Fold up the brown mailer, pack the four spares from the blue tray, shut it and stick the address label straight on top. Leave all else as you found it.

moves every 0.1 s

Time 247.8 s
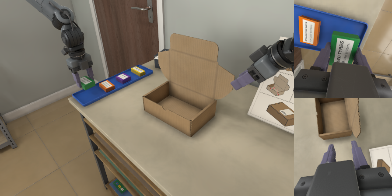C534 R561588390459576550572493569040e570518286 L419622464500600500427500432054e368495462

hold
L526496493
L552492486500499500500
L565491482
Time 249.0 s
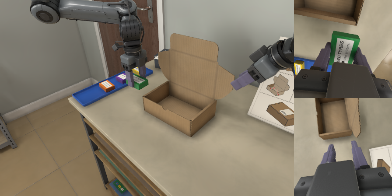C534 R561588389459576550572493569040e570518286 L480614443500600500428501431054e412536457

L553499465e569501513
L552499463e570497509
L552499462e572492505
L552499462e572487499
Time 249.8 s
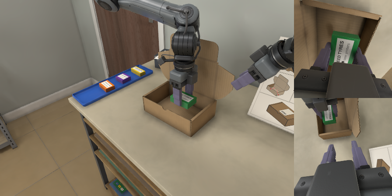C534 R561588390459576550572493569040e570518286 L525620412500600501428500430054e467530453

L503552495
L498542499
L498524500499500499513
L499510501
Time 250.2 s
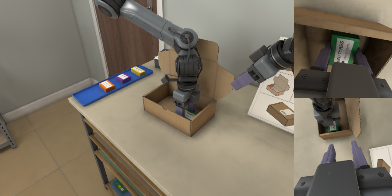C534 R561588389459576550572493569040e570518286 L526637410500600500428500431054e468533446

hold
hold
hold
hold
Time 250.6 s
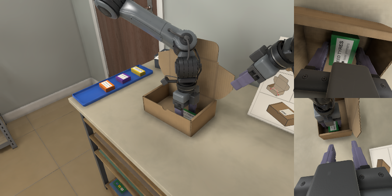C534 R561588390459576550572493569040e570518286 L526638410500600500428500430067e468533446

L499496500
L500474500
L499451501
L494444507
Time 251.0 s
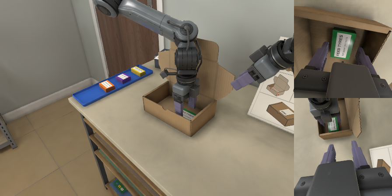C534 R561588389459576550572493569040e570518286 L526630410500600499428500430067e466532450

L486451515e493487527
L472471528e488478540
L460490539e472479543
L453499543e457485537
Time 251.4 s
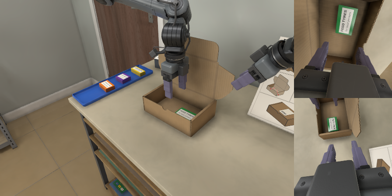C534 R561588390459576550572493569040e570518286 L515613422501600500428501430067e458525466

L453501542500500501500e451487531
L455501542e449485527
L455500542e448482523
L453501541e445482518
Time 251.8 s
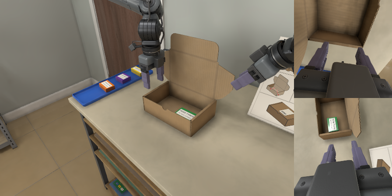C534 R561588390459576550572493569040e570518286 L495613440500600500428500430067e436518478

L452504539500501500500e445482512
L451507537500503500500
L450509535500503500500
L450511533500503500500
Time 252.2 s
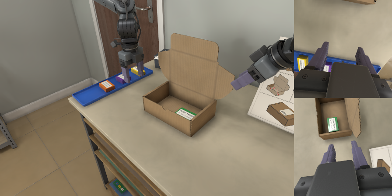C534 R561588390459576550572493569040e570518286 L474616457500600500426500433067e413510483

L449512532500504500500
L448513531500505500500
L449513532500504500500
L449513532500504500500
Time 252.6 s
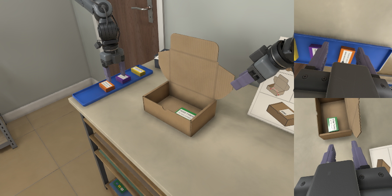C534 R561588390459576550572493569040e570518286 L452621472500600500422500437067e397500483

L452512529500504500500
L470507518
hold
hold
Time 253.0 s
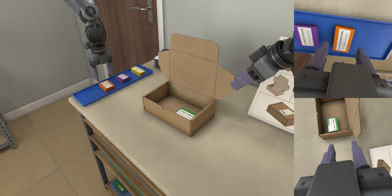C534 R561588390459576550572493569040e570518286 L438625480500600500420500440067e391496481

hold
L500500500
hold
L500509500500501500500
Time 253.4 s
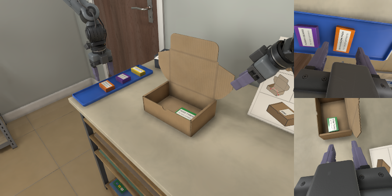C534 R561588390459576550572493569040e570518286 L438625480500600500420500440067e391496482

L500524499e512514500
L500531499
L501526500
L499517500
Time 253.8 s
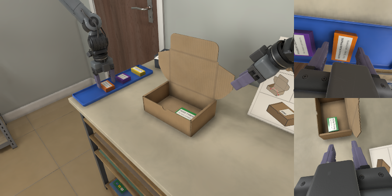C534 R561588389459576550572493569040e570518286 L439636480500600500419500441067e396503481

L499507500
hold
hold
L500500500500500500496
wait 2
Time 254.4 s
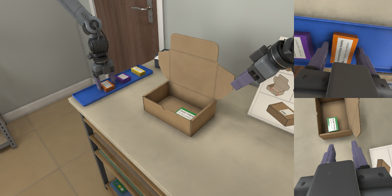C534 R561588390459576550572493569040e570518286 L438638480500600500419500441067e397504480

hold
L500500500500500500496
L500500500500500500496
L500500500500500500496
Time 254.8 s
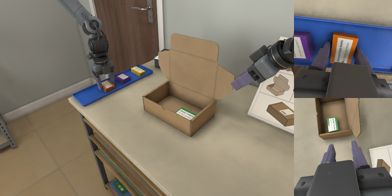C534 R561588390459576550572493569040e570518286 L438638480500600500419500441059e397504480

L500500500500500500496
L500500500500500500496
L500500500500500500496
L500500500500500500496
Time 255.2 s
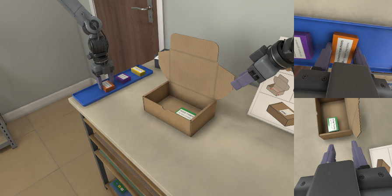C534 R561588390459576550572493569040e570518286 L438638480500600500419500441051e397504480

L500500500500500500496
hold
L500500500500500500496
L500492500
L500477500500500500506
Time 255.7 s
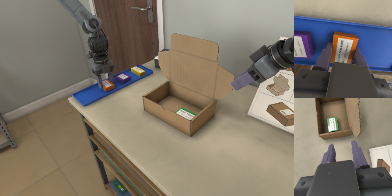C534 R561588389459576550572493569040e570518286 L438636480500600500419500441049e396504481

L500467501
L500465501
L500473500
L500488499
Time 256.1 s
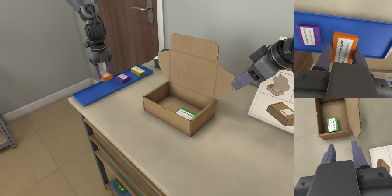C534 R561588390459576550572493569040e570518286 L438622480500600500419500441048e390494482

L500498499
hold
hold
L522496487500498500500
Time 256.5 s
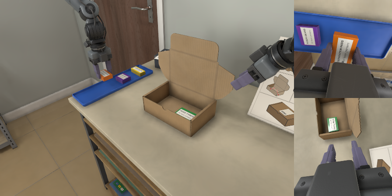C534 R561588390459576550572493569040e570518286 L439622480499600500420499440048e390494482

L545491473500496500500
L556490466500496500500
L553490467500496500500e533522505
L551490468500495500500e538522504
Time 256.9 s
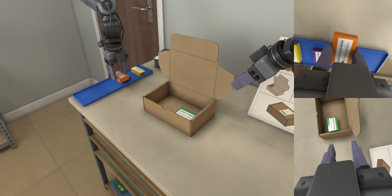C534 R561588389459576550572493569040e570518286 L462617465500600500424500435048e401502483

L553490468500495500500
L553491466500496500500
L551492465500497500500
L549494464500497500500
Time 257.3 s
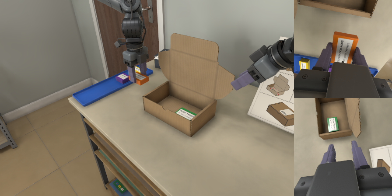C534 R561588390459576550572493569040e570518286 L482614451500600500427500431048e420513482

L549497462
L547499459e555520483
L545502460
L536516468
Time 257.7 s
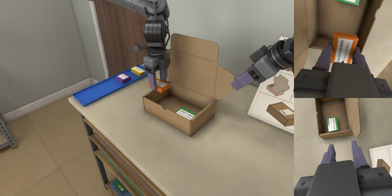C534 R561588390459576550572493569040e570518286 L504614432500600500428500430048e444522474

L525533476
L512547487
L503551496
L499539501
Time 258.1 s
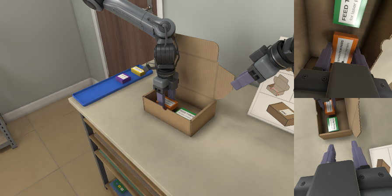C534 R561588389459576550572493569040e570518286 L509634427499600500428499430048e452530464

L499523502500500499513
L499510502
L499503501
hold
